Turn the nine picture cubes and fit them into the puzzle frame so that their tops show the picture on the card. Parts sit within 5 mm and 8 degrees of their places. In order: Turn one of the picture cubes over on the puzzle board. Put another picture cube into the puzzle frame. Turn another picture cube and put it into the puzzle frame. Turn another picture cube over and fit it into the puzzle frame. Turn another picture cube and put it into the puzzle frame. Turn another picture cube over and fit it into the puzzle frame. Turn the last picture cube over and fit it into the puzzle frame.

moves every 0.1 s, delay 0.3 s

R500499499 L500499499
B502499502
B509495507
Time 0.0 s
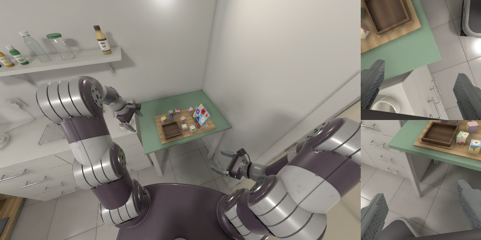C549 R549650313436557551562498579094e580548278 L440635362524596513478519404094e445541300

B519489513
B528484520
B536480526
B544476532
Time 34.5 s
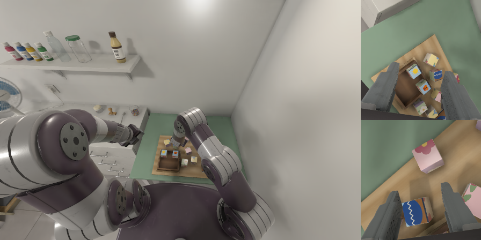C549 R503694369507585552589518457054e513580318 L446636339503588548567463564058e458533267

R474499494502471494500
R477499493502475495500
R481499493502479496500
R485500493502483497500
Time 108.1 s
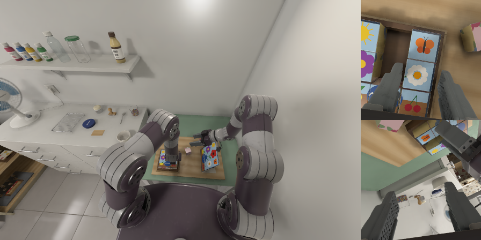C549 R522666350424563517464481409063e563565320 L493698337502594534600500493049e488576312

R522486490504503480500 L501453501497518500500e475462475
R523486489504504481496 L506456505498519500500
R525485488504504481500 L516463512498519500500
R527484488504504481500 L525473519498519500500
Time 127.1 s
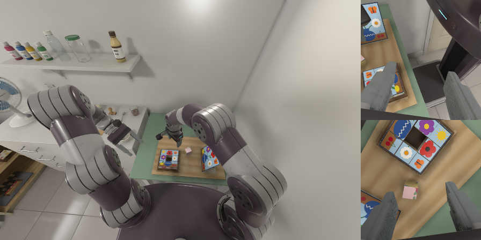C549 R497662347500600507427496568066e524559299 L451633320571560463449507414066e434547301

R528500494507482499500
R528501495507482499500
R527504495507483499500
R525509496508483499500
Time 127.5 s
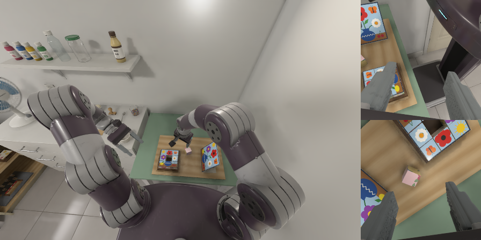C549 R508662345497599514411491546066e532554295 L451633320571560463449507414066e434547301

R522514497509483499500
R517519499510483498500
R511522500510484498500
R505524501511484498500e506526492 Le500499500
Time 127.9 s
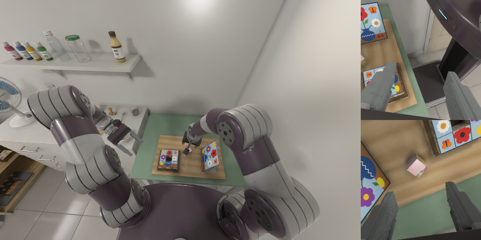C549 R519665343492597524403488520066e538552292 L451633320571560463449507414066e434547302

R502524501511484498500
R501524501512485498500
R500524501512485498500e508539478 Le500499500
R500528502512485497500e502532497 Le500499501
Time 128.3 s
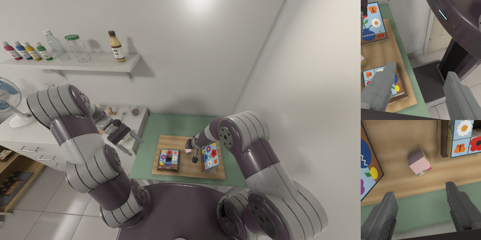C549 R522674343487593535401489494066e540557292 L451632320571560463449507414066e434546301

R500531503512487496500e496525515
R500534504510490497500e492526524 Le500499500
R499532503507494498500e492524526
R500520501503497499500
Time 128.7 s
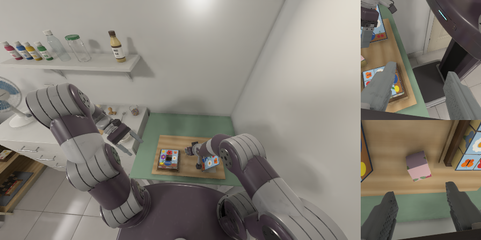C549 R521686345481586547404495471066e543573286 L451632320570561463449507414066e434546302

R500507499
hold
hold
hold
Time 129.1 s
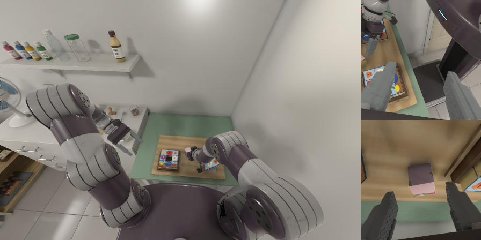C549 R521697345479583551407500463066e540582295 L451632320571560463449507414066e434546301

hold
R500500500
hold
hold
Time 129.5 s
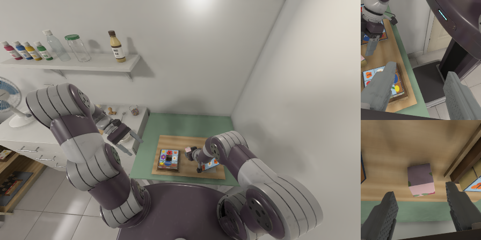C549 R521697345479583552407500463066e540582295 L451632320571560463449507414066e434546302

hold
R498507506
R495515513500499499500e493515518
R494520516e491517526
R494521515e491519523 Le500500500
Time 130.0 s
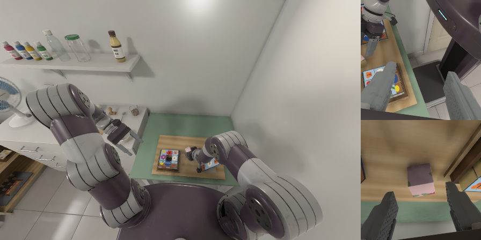C549 R521697346479583552407500463066e540582295 L451632320571560463449507414066e434546302

R495518512
R497513508
R499506503
hold
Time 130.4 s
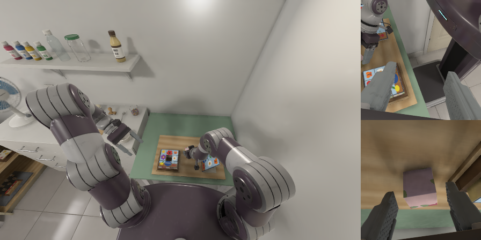C549 R518706352480584551407501462066e537589303 L451632320571560463449507414066e434546301

hold
R501499499500500500460
R501500499500500500460
R501500500500500500460
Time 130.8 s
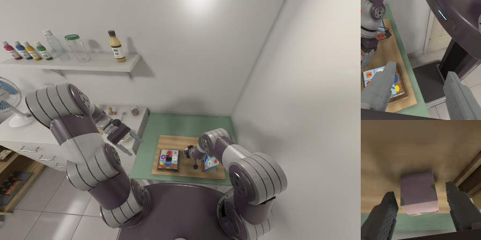C549 R517708354480583551407501462066e536593306 L451632320571560463449507414066e434546302

R501500499500500500460
hold
hold
R501485499500500500504 L513509498502499503500
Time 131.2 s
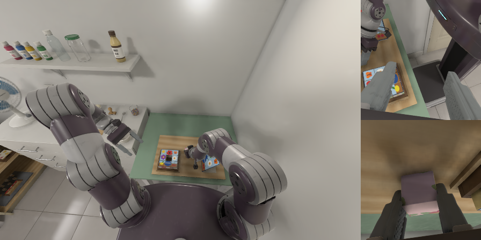C549 R517708354480584551407501462041e536593306 L451632320571560463449507414066e434546302

R501471499500499500500 L524518497504498507497
R501467500500494501500 L527520495506497511500
R501473500499488501500 L524518496508495513500
R500480501499484501500 L522516497510494515500
R500485501499482501500 L519514498508492515500
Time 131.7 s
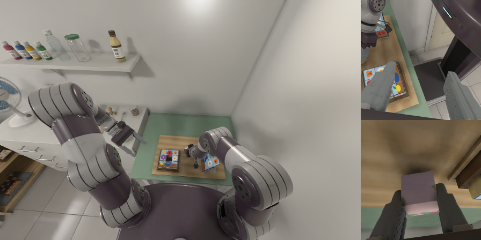C549 R518703354480584551408501462041e537588304 L456636319568564465450507414063e437545301

R500488502499481501500 L511508498495481514500
R500489503500481502500 L504502499482469511500
R498489504501481503500 L500500500476462510500
R498491506501481503500 L500499499475461509500
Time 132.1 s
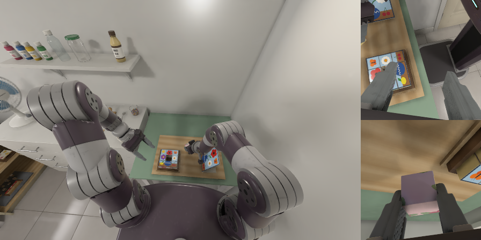C549 R517694355468584544418499443041e541580306 L464644319556580478455507411063e446540296

R497494507500481503500 L500499498475461510500
R497496508500482503500 L501499498475461510500
R496497509501482504500 L501499499475461510500
R496498510502482505500 L501499499475461509500
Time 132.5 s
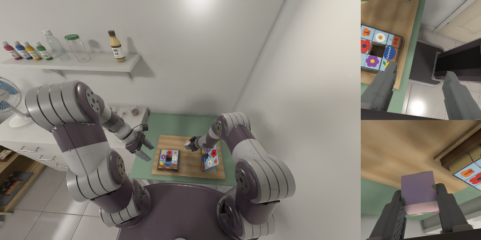C549 R517690357454582534437497423041e546577312 L465645319554582480505473404063e447539294

R496498509501482505500 L500499499475461509500
R496497509501482505500 L500499499474461509500
R496496509501482506500 L500499499474461510500
R497495509501483506500 L502501499477463510497
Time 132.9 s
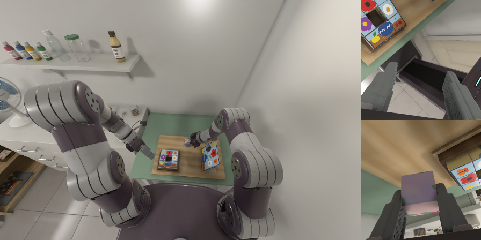C549 R515689360443579520460494409041e550579320 L465645318554582480558447438063e447539294

R497495508501483507500 L511508499490474511497
R497494507501483508500 L520514499504486512500
R501494504501483508500 L526517503511491513500
R505494501501484509500 L528518509513491512500
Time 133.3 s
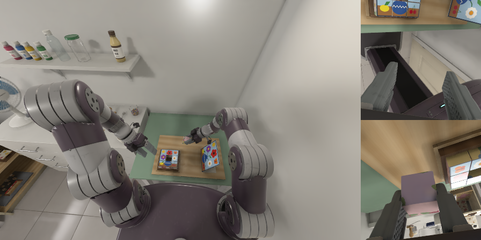C549 R513688365433574504485493401041e552585326 L465645318553582481584446500060e447539294

R507496497501484510500 L530516518515489508500
R508498494500484510500 L530514527515488503497
R508499493500485511500 L528511534514489497497
R508499492500486511500 L527508537513490491500
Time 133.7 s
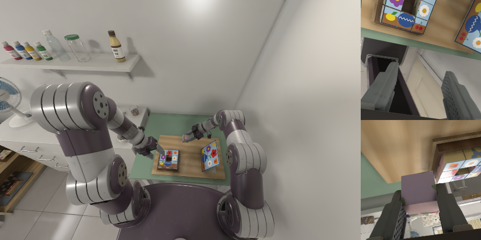C549 R513686367426566487511493401041e555593331 L475652321540592498591460512060e455537291

R510499489501488511500 L523505536511492486500
R511499488501491509500 L521504532508493483500
R507499491500495505500 L518505528506495481500
L517506525505496481500
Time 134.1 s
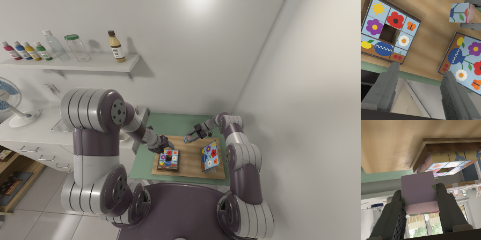C549 R517685364421554470533496406041e558605333 L487658334540589521588456519057e461543293

L514509523505497480500
L513513519504498480500
L513518516504498480500
L513523513503498481500
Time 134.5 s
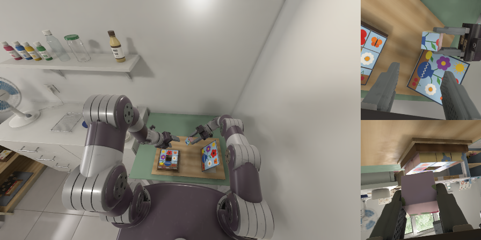C549 R520685361420547464541500409041e561609334 L496661346559575531572434522057e460553303

L511526510502499486500
L508526506502499491500
L505516502
Le500513489
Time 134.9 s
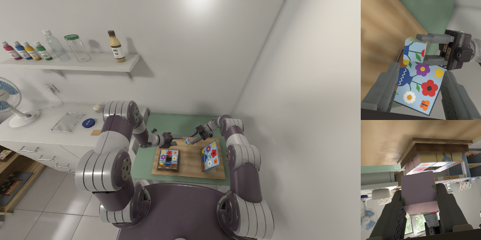C549 R520685361420548464541500409041e561609333 L502669353576554535550416521057e457570316

L500500499501500500500
hold
Le499505490
Le499504490
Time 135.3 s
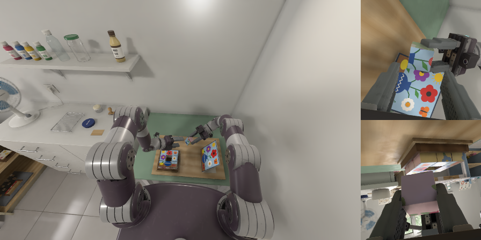C549 R520685361420548463541500409041e561609333 L504676354580548536543412520057e457580321

hold
hold
hold
hold
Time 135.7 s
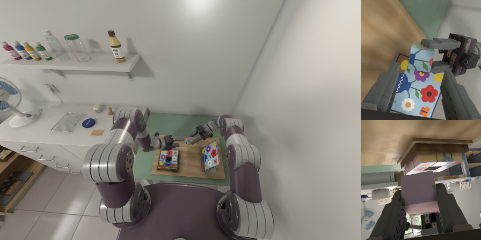C549 R520685361420548463541500409041e561609333 L504676355580547537543412520057e457581319

L499499499
hold
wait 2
L508504503500501499500
L517509507
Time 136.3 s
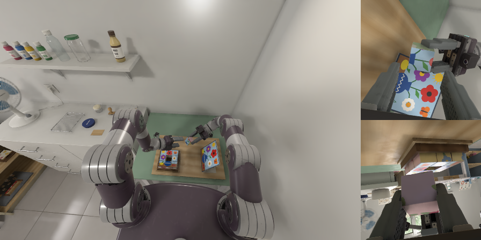C549 R520685361420548464541500409041e561609333 L504676355580547537543412520057e456581319

R500499499 L522512510
L523512510
L519510507
L513506504
L506503502
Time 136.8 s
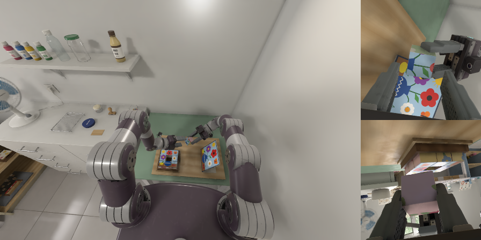C549 R520685361420548464541500409041e561609333 L509680358581547536543412519057e461585321

hold
hold
L500499499500500500460
L500499499500500500460
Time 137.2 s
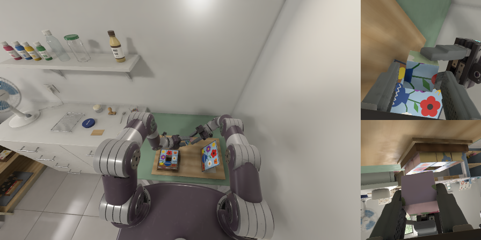C549 R520685361420548464541500409041e561609333 L515683360581547536543412519057e465589323

L500499499500500500460
L500499499500500500490
L500499500500500500490
L500499500500500500490
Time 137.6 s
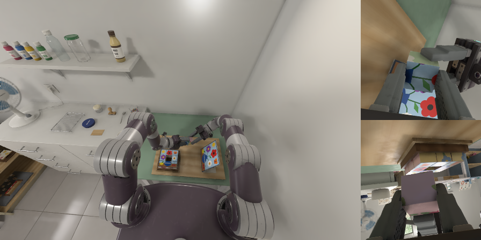C549 R520685361420548464541500409042e561609333 L515683360581547536543412519041e465589323

hold
hold
L500499499
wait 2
R499499498500500500513 L500499499500500500504
hold
R500499499
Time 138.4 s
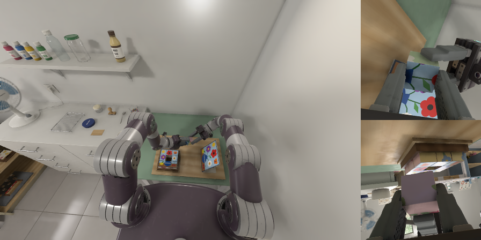C549 R520685361420548464541500409041e561609333 L515683360581547536543412519041e465589323

hold
R507495502
R518488507
R525485508501499497500 L497497495500499502500
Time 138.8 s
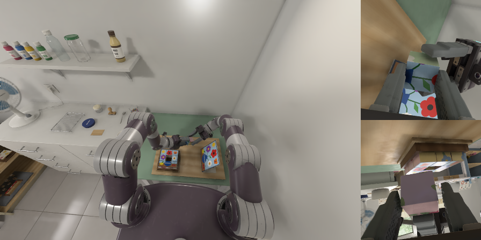C549 R520685361420547463541500409054e561609333 L516683360581547536543412519041e465588323

R523487504503499491500 L493492488499497504500
R517489499505499485507 L491491483498495508500
R514491494506499481500 L491493483497492512500
R515492491504499487505 L492497484496490514500
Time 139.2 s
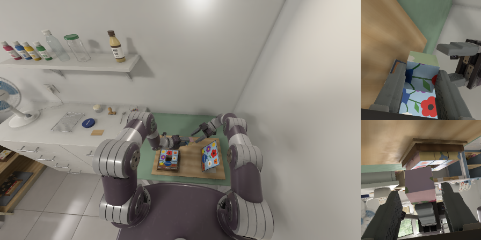C549 R527681364422550464542499409054e564608333 L514682359579549536544413520041e465588322

R518492488501500499500 L493498486496489515500e515477474
R519493487499501509500 L495500487496488515500
R516495487498501514500 L495499488496488515500
R510496490498501512500 L494499487497487514500
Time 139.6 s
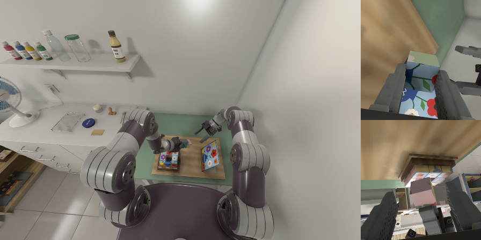C549 R534678362433566467542497409067e564593331 L511680353565563543555422530041e469577315

L493500486497486513500
L492500485497486513500
L492500484497485512500
L492500483497485510500
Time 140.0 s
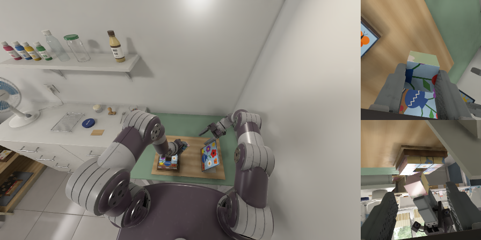C549 R539676358423554467540502409067e571595329 L508680348543576549563436545041e474569304

L491501482496484509500
L488502482495483507500
L485502483493483505500
L481501485492483501500
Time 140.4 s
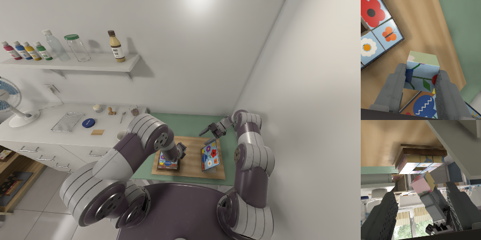C549 R539676358423554467541502409067e572596330 L505680342519583552560448561041e481566296

L479501488491484498500
L478501493490485495500
L478501497489486493500
L479501500489488491500
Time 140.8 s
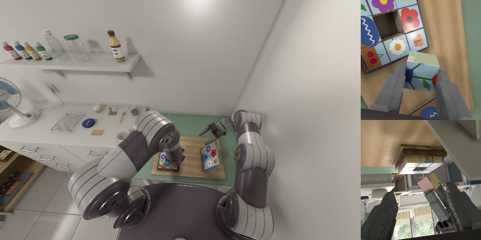C549 R539676358423554467541502409067e571596330 L498681335503589546545458579041e486562296

L480501502488489490500
L480502503488489491500
L479505503488489491500
L482509502489491492500e480514503
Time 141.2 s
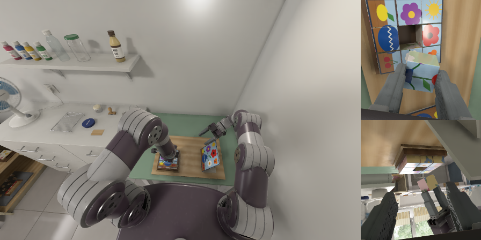C549 R539676358423554467541502409067e572596329 L490682334506595532525468591041e477561297

L486514502492494494500
L492514501495496496500
hold
L499501499
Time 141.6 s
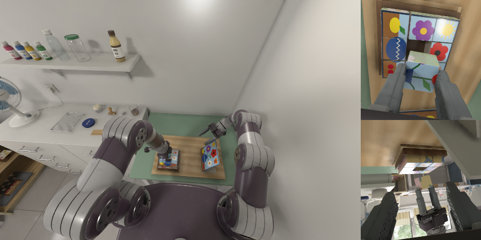C549 R539675358423554467541502409067e572595330 L482685336515597516508482598041e467565295

R500499498
hold
L500501499
L500506500
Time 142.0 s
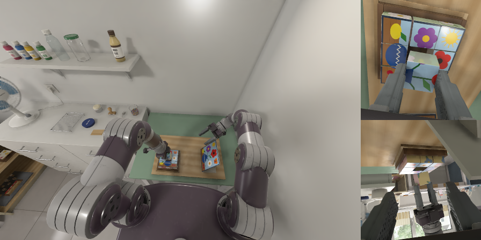C549 R539675358423554467541502409067e572595329 L481688336517598514505485599041e465569297

L499508499
L497506497499500501500
L497504498498500503500
L500505499495500506500
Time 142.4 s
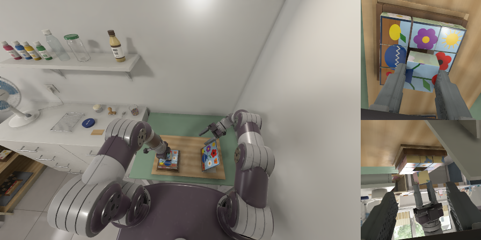C549 R539675358423554467541502409067e572595330 L481690337517598514505485599041e465570298

L502508502493500508500
L502510503493500509500
L502511502494500508500
L502511501495500506500
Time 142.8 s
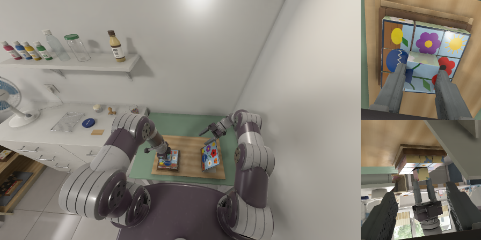C549 R539675358423554467540502409067e572595330 L481692337511599509506490599041e467570304

L501511500497500504500
L500510500
L499508499
L499506499
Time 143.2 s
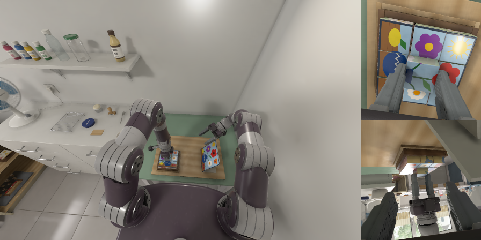C549 R539675357423554467540502409067e572595329 L482697337501600499507501600041e475571320

L499503500
hold
hold
hold
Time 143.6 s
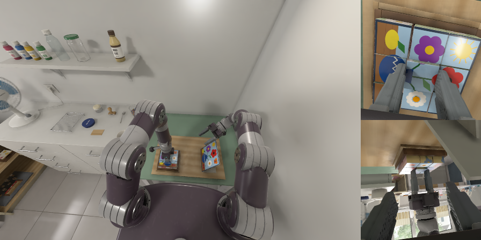C549 R539675358423554467541502409067e572595329 L482700337500600499507501600041e476574323

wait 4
L498500499500500500510
L498500499500500500508
hold
L500499499
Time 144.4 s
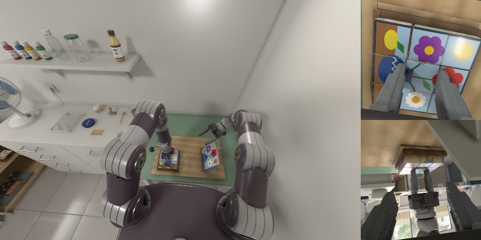C549 R539675358423554467541502409067e572595329 L482701337500600499506501600041e476575323

L500491498
L500478498
L498468490502500499510
L496464476505500498500
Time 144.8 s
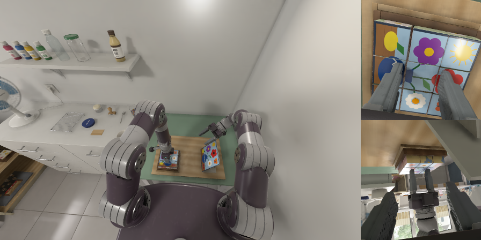C549 R539675358423554467541502409067e572595329 L482701337500600499506501600049e476575323

L495467464508500498507
L493472460510500497500
L493474464510500497500
L493464479511500496500
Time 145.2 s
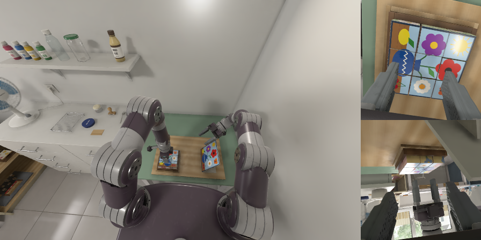C549 R539675357423554467541502409067e572595329 L481689333502600503506497600059e474564315

L494455496511500497500
L495458506509500498500
L497469508505500499500
L498484506502500499500
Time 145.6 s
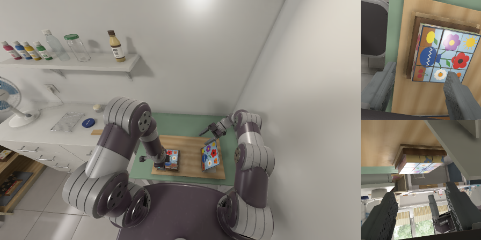C549 R539675358423554467541502409067e572595330 L478676320506598519506481598066e470551297

L499494503
Le493507482
Le495508483
hold
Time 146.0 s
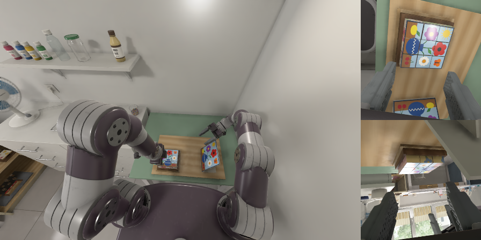C549 R539675358423554467541502409067e572596330 L477663323508596528505472596066e465542284

hold
hold
hold
hold
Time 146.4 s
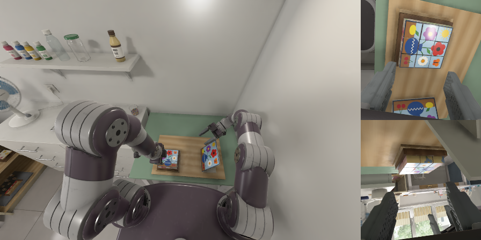C549 R539675358423554467541502409067e572595330 L477663323509596527505472596066e464542283

hold
hold
hold
hold
